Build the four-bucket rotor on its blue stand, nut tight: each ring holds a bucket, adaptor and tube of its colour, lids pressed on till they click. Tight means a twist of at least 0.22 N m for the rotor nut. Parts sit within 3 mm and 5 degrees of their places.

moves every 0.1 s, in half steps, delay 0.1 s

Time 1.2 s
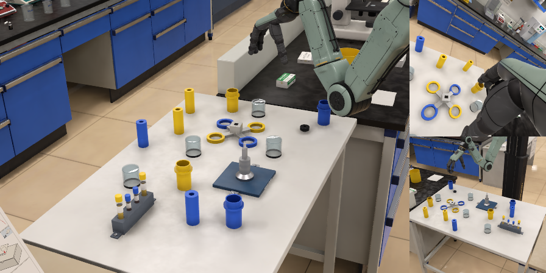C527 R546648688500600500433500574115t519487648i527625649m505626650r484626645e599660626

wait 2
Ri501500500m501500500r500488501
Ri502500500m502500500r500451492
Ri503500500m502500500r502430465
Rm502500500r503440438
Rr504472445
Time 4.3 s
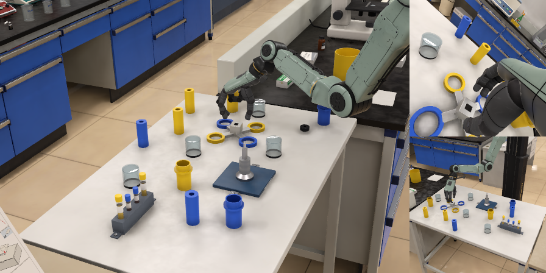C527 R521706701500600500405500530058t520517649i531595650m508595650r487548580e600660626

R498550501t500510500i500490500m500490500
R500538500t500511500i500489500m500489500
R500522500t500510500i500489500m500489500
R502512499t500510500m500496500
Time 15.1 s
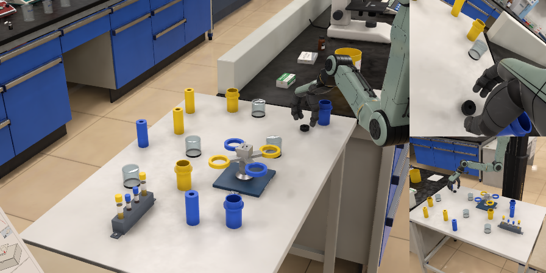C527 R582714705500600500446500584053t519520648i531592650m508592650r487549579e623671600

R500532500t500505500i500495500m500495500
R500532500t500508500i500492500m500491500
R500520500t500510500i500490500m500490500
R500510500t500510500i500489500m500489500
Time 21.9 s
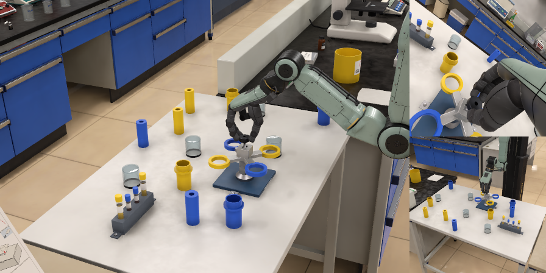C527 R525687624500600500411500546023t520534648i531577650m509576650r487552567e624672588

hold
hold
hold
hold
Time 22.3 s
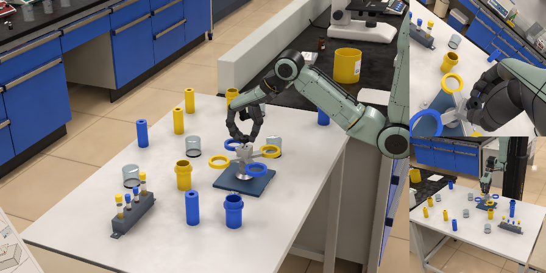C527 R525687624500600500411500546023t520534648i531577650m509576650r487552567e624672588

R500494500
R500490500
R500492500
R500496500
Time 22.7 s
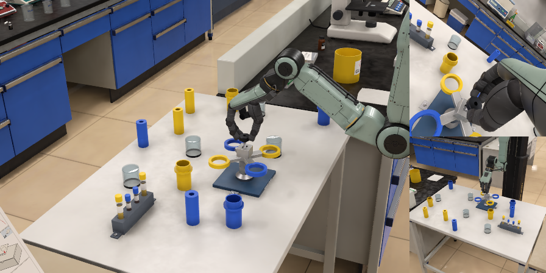C527 R525686624500600500411500546023t520534648i531577650m509576650r487552567e624672588

hold
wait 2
R499500498
hold
R499504498
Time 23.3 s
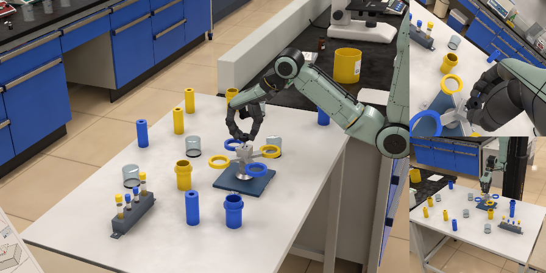C527 R525686624500600500411500546023t520534648i531577650m509576650r487552567e623672588

R500508500
R500510500
R500512500
R502514499
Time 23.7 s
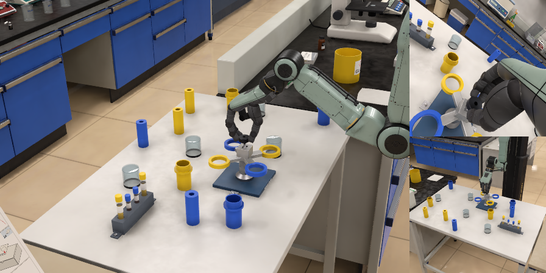C527 R524687624500600500411500546023t520534648i531577650m509576650r487552567e624672588

R500500500
hold
hold
hold
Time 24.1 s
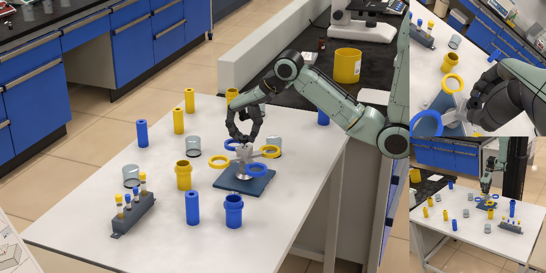C527 R524687624500600500411500546023t520534648i531576650m509576650r487552567e624672588

hold
hold
hold
R500502500
hold
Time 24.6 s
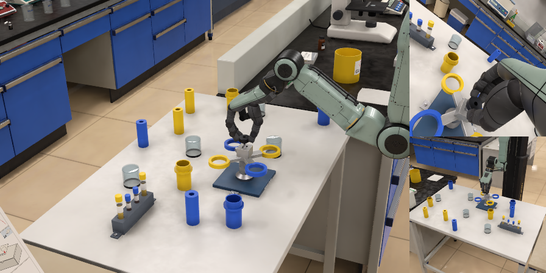C527 R525687623500600500411500546023t520534648i531576650m509576650r487552567e624672588

R500504500
hold
R500502500
R500502500
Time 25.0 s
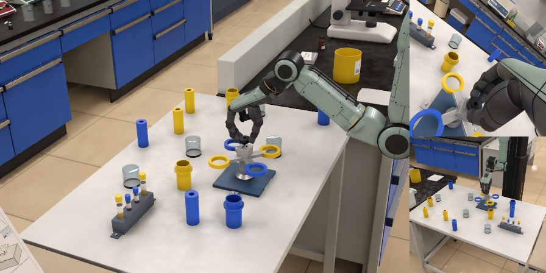C527 R525688623500600500411500546023t520534648i531576650m509576650r487552567e624672588

R498504501
R498506501
R500506500
R500504500
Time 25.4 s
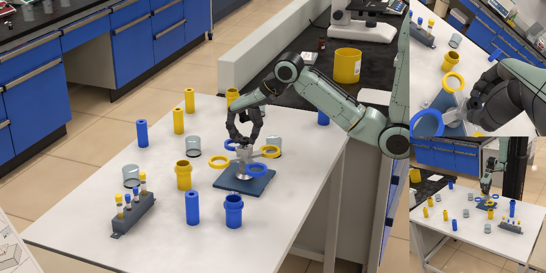C527 R525689624500600500411500546023t520534648i531576650m509576650r487552567e625672587

R500504500
R498504501
R498504501
R498506501
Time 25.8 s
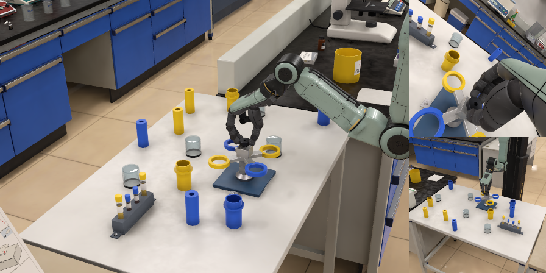C527 R525690624500600500411500546023t520533648i531576650m509576650r487552567e625672587

hold
R498504501
hold
R500504500
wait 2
R500506500
R500504500
R500502500
hold
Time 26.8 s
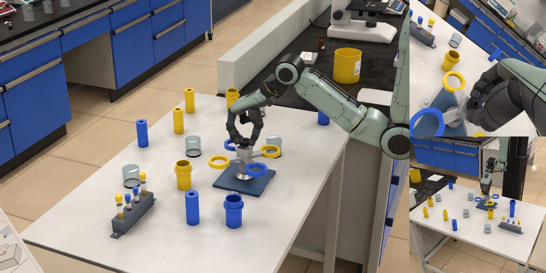C527 R525690624500600500411500546023t520533648i531576650m509576650r487552567e626672587

R500500500
R499498498
R499500498
R499502498
R499504498t505535487i497483494m499485494
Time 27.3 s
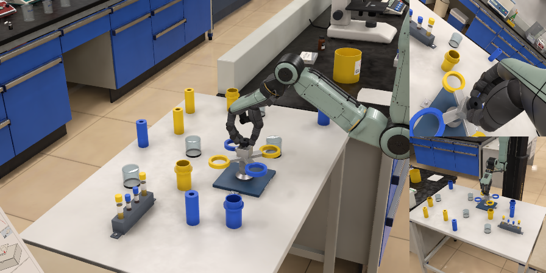C527 R525690623500600500411500546023t520533648i531576650m509576650r487552567e626672587

R499506498
hold
R500506500
hold
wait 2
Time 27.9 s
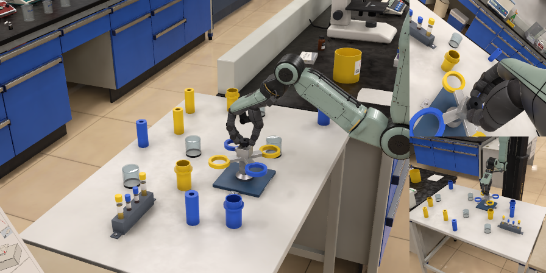C527 R525690624500600500411500546023t520533648i531576650m509576650r487552567e626672587

R502504499
R497502499
R496502500
hold
R499498503
R498500501
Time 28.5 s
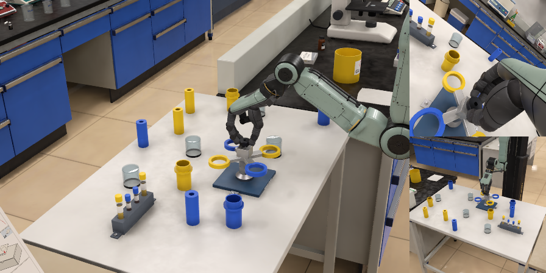C527 R525690623500600500411500546023t520533648i531576650m509576650r487552567e625672587

R498502501
R498504501
R500504500
R500506500
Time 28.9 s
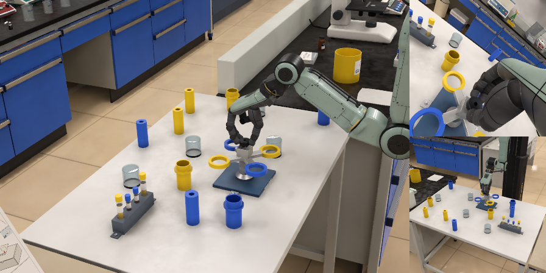C527 R525690624500600500411500546023t520533648i531576650m509576650r487552567e626672587

R498506501
R502502504
R500502500
hold
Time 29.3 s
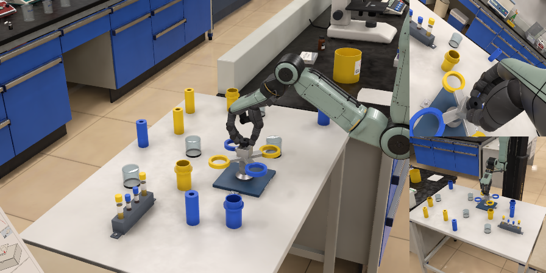C527 R525690624500600500411500546023t521533648i531576650m509576650r487552567e626672587

R500504500
R500506500
hold
hold
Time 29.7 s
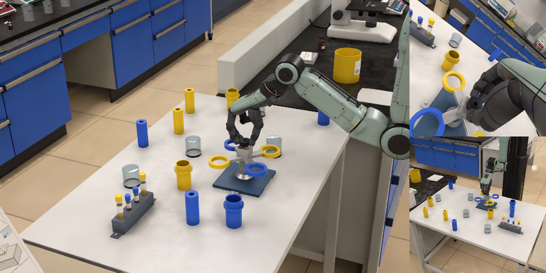C527 R525690624500600500411500546023t521533648i531576650m509576650r487552567e626672587

R503504501
hold
R504502498t503534487m499486494
R504500498
hold
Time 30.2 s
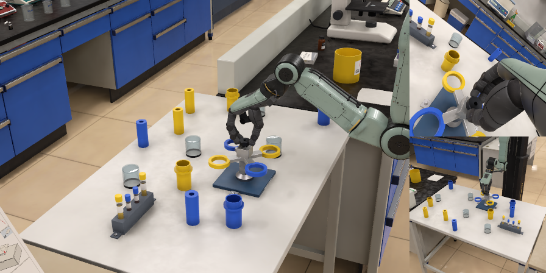C527 R525690624500600500411500546023t521534648i531577650m509576650r487552567e626672587

R505500496
R503498496
R499500498
R500502500
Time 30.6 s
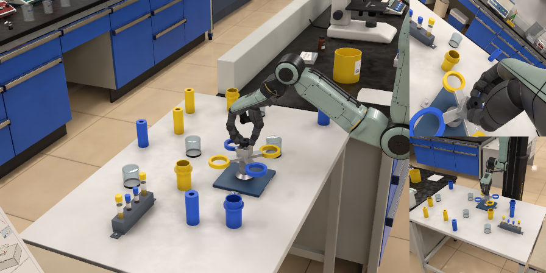C527 R525690623500600500411500546023t520534648i531577650m509576650r487552567e626672587

R500504500
R500506500
R499508498
hold
R498504496
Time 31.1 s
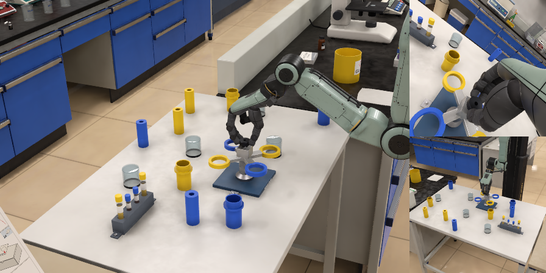C527 R525690623499600500411499546023t520534648i531577650m509576650r487552567e626672587

R499502498
hold
R500504500
R500506500
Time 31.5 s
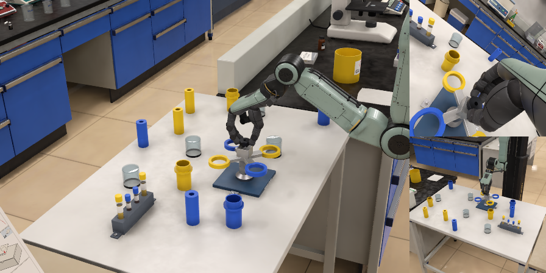C527 R525690623500600500411500546023t520534648i531577650m508576650r487552567e626672587

hold
R497506499
R495504498
hold
R498504501
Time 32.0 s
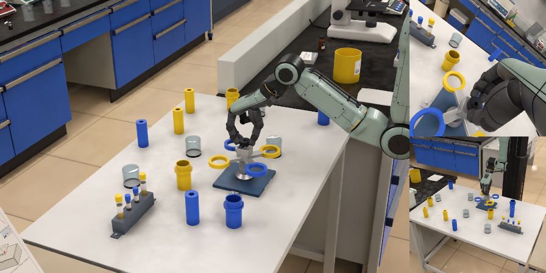C527 R525690623500600500411500546023t520534648i531576650m508576650r487552567e626672587

R500504500
hold
hold
hold
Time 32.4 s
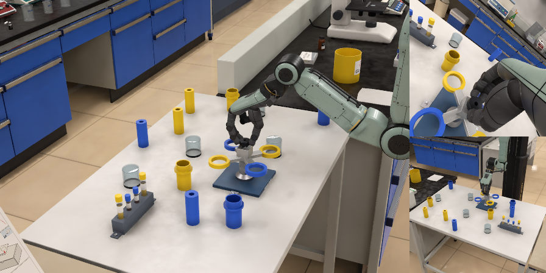C527 R525690623500600500411500546023t520534648i531576650m508576650r487552567e626672587

R498502501
R495500503
hold
R493500504
R497498504
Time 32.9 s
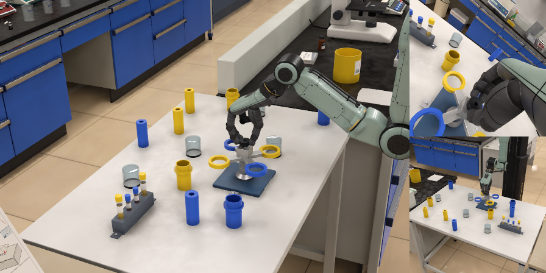C527 R525690623500600500411500546023t520533648i531576650m508576649r487552567e625672587

R499500503
R499502503
R499504503
R501504502
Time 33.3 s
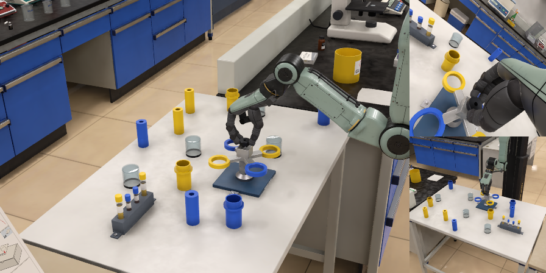C527 R525690624500600500411500546023t520533648i531576649m509576649r487552567e626672587

R501506502
R497504504
R500502504
R502502504
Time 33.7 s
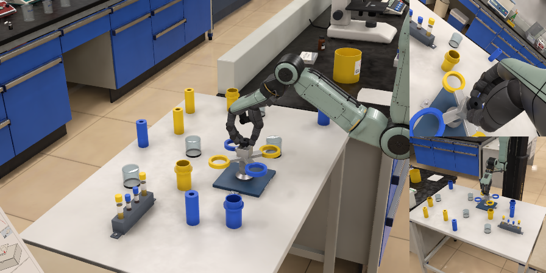C527 R525690624500600500411500546023t520533648i531576649m509575649r487552567e625672587

hold
R503504501
hold
R503506501
